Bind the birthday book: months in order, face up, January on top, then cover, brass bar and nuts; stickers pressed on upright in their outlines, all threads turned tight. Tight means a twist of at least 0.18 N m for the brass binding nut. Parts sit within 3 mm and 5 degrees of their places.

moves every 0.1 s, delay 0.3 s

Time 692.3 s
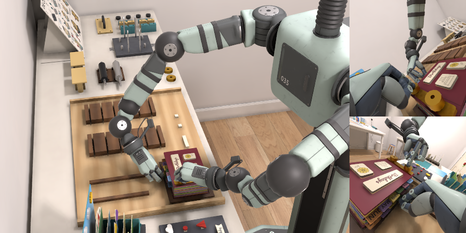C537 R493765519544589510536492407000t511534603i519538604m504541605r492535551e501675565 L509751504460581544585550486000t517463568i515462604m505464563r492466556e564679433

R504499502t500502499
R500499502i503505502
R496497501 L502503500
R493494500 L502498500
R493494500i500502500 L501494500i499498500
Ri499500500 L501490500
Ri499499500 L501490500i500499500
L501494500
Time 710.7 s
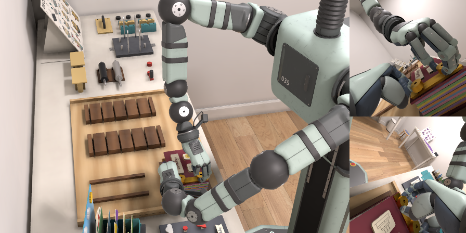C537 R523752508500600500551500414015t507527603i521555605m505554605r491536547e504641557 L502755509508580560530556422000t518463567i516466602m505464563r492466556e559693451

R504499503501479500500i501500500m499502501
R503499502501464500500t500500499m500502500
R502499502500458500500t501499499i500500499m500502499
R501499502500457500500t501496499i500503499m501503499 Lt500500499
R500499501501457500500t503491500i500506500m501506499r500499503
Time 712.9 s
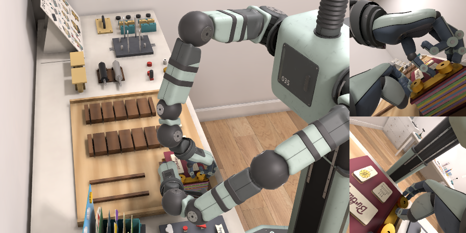C537 R523752509500600500598500521031t512518604i520561606m505561605r491534555e517642528 L502755509507580560530556422000t517463567i516466602m505464563r492466556e559693451

R500501501500523500500t500504500i500494500m500495500e482502524 Lt501500500
R501501501500543500500t500499500m500495500
R500501501500552500500t501506499i499496499m500497499
R500500500500553500500t502521493i498491496m500491495r500500498
R499500499499554500500t504532486i497485493m499484492
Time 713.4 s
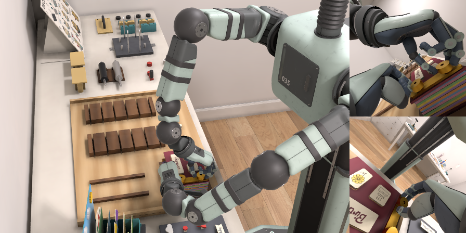C537 R524752509500600500599500487020t512522605i521553606m505556606r491534555e511641537 L503755509507580560530556422000t518463567i516466602m505464563r492466556e559693451

R499500498499550501500t505534483i497483492m499481490r500500497
R498499497499531501500t505531484i497485494m499479490 Lt500499500
Rt506530485i497488495r500500498
R496499496500502501500i498490496m498477489r500500498
Rt508528486i498492497m497480491r500500498
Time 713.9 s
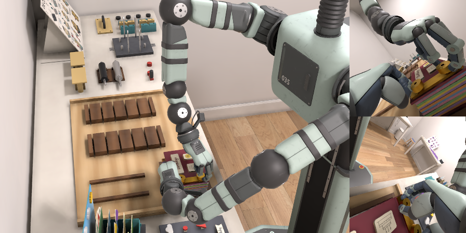C537 R525752510501600500555500416011t510528603i520546603m506558605r491534552e504641557 L502755509507580560530555422000t518463568i516467601m505464563r492466556e559693451

R496499496t508525489i499494498m496483493r500500498
Rt505518493i499497499m496486495
R497499496499500501500t501506498i499498499m500495498r500500501
R497499496499497501500t499500500i500500499m502500500
R497498497499483501500t499500500
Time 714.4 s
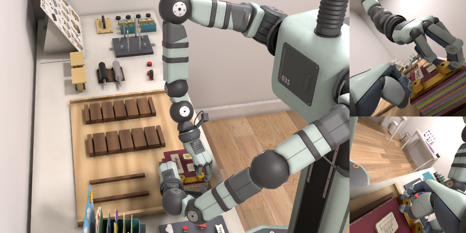C537 R524752509501600501553500415012t510527603i521547604m507558606r491534550e504641557 L502755509507580560530555422000t518463568i516467601m505464563r492466556e559693452

R497498497500467501500t500499500i500500499m501500500
R497498497500460501500i499500500m501500500
R498498498500458501500t500498499i499501499m502502499 Li501506497
R499498499499458500500t500494500i500507500m500506499r500500501
R500498499500458500500t501493500i500510500m498506499r500500503
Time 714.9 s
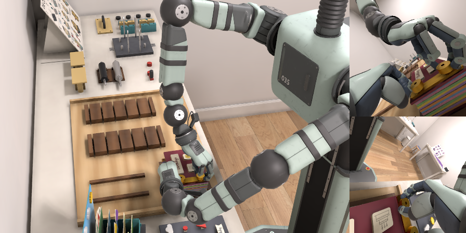C537 R524752509500600500581500442018t511524604i522550604m509559606r491534551e506641549 L502755509507580560530555422000t518463568i516467601m505464563r492466556e559693451

R500499500500458500500i499511501m496503500r500500503
R501500500500461500500t502498501i498506501m496499500r500500503
R501500501500476500500m497497501 Lt499500500i501505497
Ri499499500m499497500
R500499501500499500500i500499500
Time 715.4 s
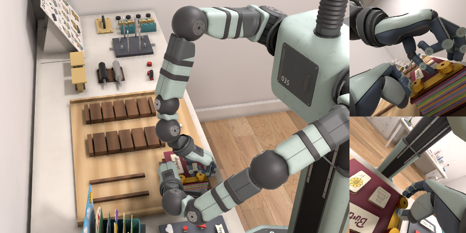C537 R523752508500600500598500519033t512517604i520562605m506564605r491534554e516642530 L502755509507580560530556422000t518463568i516466602m505464563r492466556e559693451

Rm500499500
R500500500t500502500m500498500 Lt501500500
Rt500505500i500496500m500495500
R499500500t500505500i500493500m500495500
R499500500500501500500t500505500i500496500m500495500
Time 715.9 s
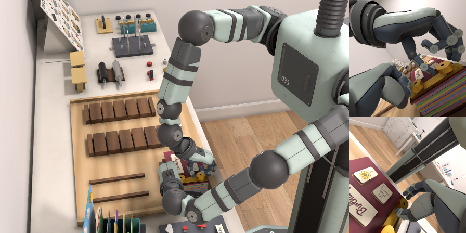C537 R523751509500600500598500521030t512518605i520561605m506560605r491534555e517642528 L502755509507580560530556422000t517463568i516466602m505464563r492466556e559693451

R500500500500504500500t500505500i500496500m500495500
R500501500500521500500t500501499i500500501m500499499e484501522
R500501501500539500500t501512497i499495499m499494498r500500499 Lt500501500
R500501501500548500500t502522492i499490497m499489495r500500497
R500500501500549501500t503524490i498488495m499487494
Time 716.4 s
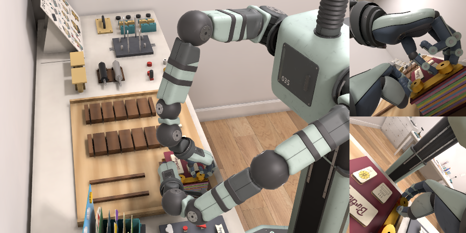C537 R523752508500600500600500500021t513523605i520556606m506557606r491534555e514642532 L502755509507580560530556422000t518463568i516466602m505464563r492466556e559693452

R500500499499548501500t505524490m499485494
R500500498499546500500t508527488i498488496m499482492r500500498
R499499498499529500500t512529486i497487495m499481491r500500498
R499499498500511500500t515530485i497486495m499481491r500500498
Rt515529486r500501498 Lt500499500
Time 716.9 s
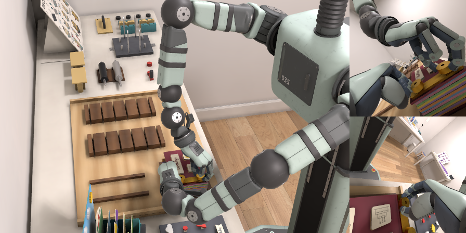C537 R524752509500600500569500428015t504527603i521553604m505557605r491534552e504641554 L502755509507580560530555422000t518463568i516467601m505464563r492466556e559693452

Rt516527487i497487495m500483492r500501498
R500499499500501501500t516525489i497488496m501485493r500501498
R500500499500511501500t517523490i497489496m500486494r500501498e498501508
R500500500500522501500t517522491i498490496m499487494
R500500500500528500500t517521492i498490497m499488495r500501499
R501500501500526500500t518520492m500491496
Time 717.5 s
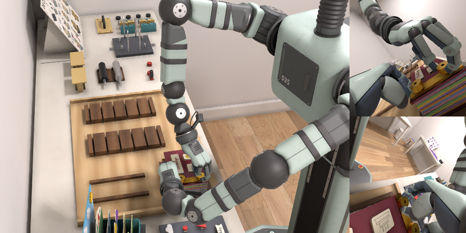C537 R523752508500600500560500420015t505527603i520553605m506556605r491535548e504641557 L502755509507580560530555422000t517463568i516467601m505464563r492466556e559693452

R505500502500516499500t515518493i497487496m500496499
Rt514517493i497486495m500498500 Lt501500499
R507500502t506518493i498486496m500496499
Rt506517494i498487496m500496499
Ri498487497
